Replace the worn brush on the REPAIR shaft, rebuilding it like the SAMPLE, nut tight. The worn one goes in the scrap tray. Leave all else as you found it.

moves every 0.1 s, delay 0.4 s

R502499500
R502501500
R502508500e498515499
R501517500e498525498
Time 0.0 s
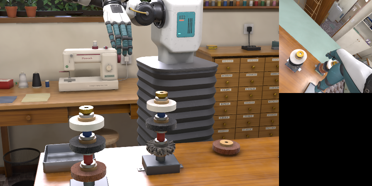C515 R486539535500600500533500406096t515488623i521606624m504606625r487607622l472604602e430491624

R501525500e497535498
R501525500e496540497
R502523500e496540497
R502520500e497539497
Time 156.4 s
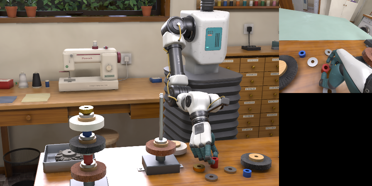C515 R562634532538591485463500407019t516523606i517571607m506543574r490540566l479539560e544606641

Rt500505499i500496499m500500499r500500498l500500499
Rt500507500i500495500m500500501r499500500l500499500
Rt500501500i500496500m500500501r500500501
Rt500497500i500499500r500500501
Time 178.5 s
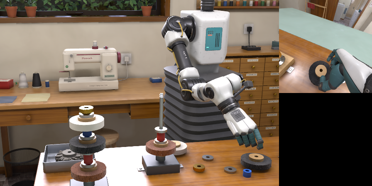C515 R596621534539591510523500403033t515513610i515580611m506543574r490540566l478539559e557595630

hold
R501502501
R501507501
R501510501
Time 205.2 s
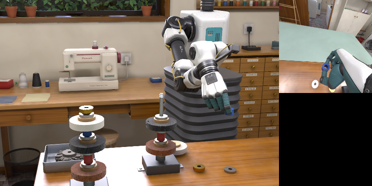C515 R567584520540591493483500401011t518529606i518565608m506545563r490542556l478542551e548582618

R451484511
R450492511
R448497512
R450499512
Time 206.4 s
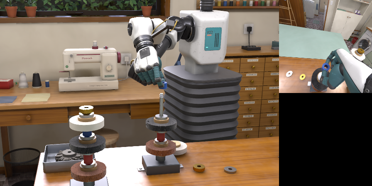C515 R517569529540591493484500401011t518529606i518565608m506545563r490542556l478542551e503573621

hold
R501500502
R500503502
R500504502
R501504501
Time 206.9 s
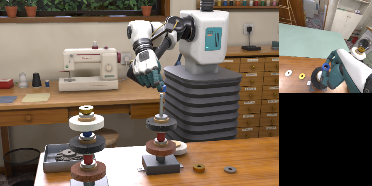C515 R517571529540591493483500401011t518529606i518565608m506545563r490542556l478542551e501574623

R501503501
R501503501
R501501502
R501500502
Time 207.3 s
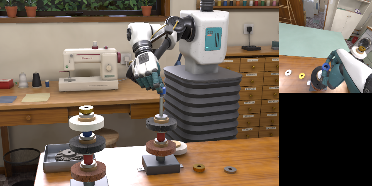C515 R517573530540591493483500401011t518529606i518565608m506545563r490542556l478542551e500575624

Rt502512496r500501500
hold
R501499501
R501504501
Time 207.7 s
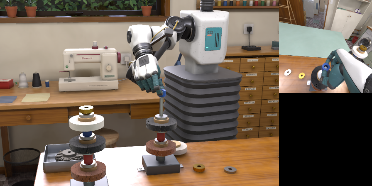C515 R517575529540591493483500401011t518529606i518565608m506545563r490542556l478542551e500576624

R501511502
R501519502
R501524501
R501524501
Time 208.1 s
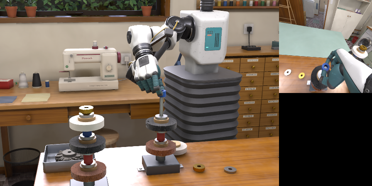C515 R517575529540591493483500401010t519529607i518565608m506545563r490543556l478542551e500576625

R501521501
R501516502
R501510502
R501504501
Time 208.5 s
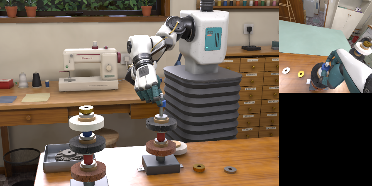C515 R517585529540591493483500401010t519529607i518565608m506545563r490543556l478542551e499579628

hold
hold
Rt500509496i501490496
Rt500503499i500497499
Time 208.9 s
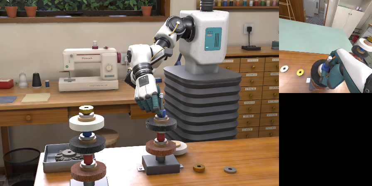C515 R517591529540591493483500401010t519529607i518565608m506545563r490543556l478542551e498582630

Rt500499500i500501500
Rt500497500i500503500
Rt500494501i500505500
Rt499493500i499506500m500499505r500498503l500498504
Rt498496500m500499506r500498506l500499503
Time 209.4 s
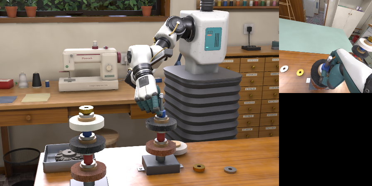C515 R517591529540591493483500401011t518529607i518565608m506545563r490543556l478542551e499582630

Ri499502500m500500506r500500505l501498505
R500496502m500500506r500500503l501499502
R500490502m500499505r500500502l500500502
R501482502t500501499m500499504r500500502l500500502
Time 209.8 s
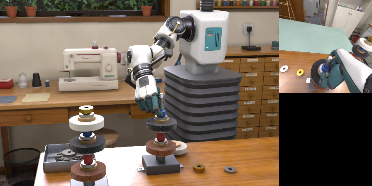C515 R517591529540591493483500401020t518522607i517571608m506544566r490542558l478541553e499582630

R501473501r500500502
R501466501r500500502l500500502
R501462501l500500502
R502462504t499495501i499506500r500499501
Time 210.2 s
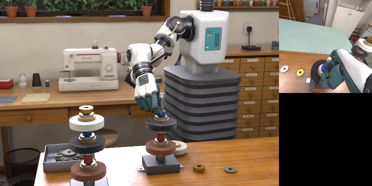C515 R517589530540591493483500401021t517521607i517572608m506544573r490541562l478540556e498582630

R507465514500502500500t499491503i499509502r500499501
R512471526500504500500t499492503r500499501
R516482538500505500500i499503502l501499501
R520492546500506500500
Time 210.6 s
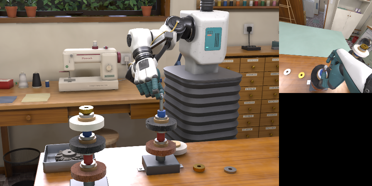C515 R517576529540591493483500401020t517522606i517572608m506543574r490541565l478540559e500577626

R522502548500507500500
R522510546501508500500
R519523539501508500500
R516535530501508500500
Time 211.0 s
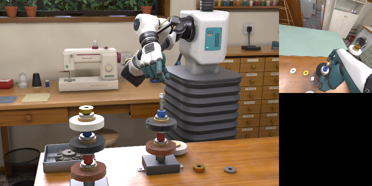C515 R522566541540591490477499403033t516514609i515580610m506543574r490540566l479539560e495576628

R510545518501508500500
R506549508500507499500
R503550502500506500500
R502550501500506500500
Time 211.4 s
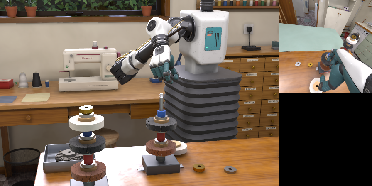C515 R530573559537592485465499406033t516513609i515580610m506543574r490540566l479539560e482577641

R502551501500506500500
R502551501500506501500
R501547501500506501500
R501544501500506500500
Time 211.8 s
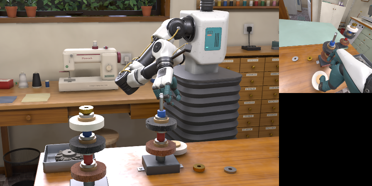C515 R531594562537591482456500410033t516513609i515580610m506543574r490540566l479539560e487591652

R501534501500505500500
R501523501500503500500
R501510501
R501502501
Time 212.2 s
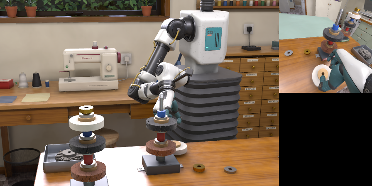C515 R531616562535591479448500415033t516513609i515580610m506543574r490540566l479539560e500605662

hold
hold
hold
hold
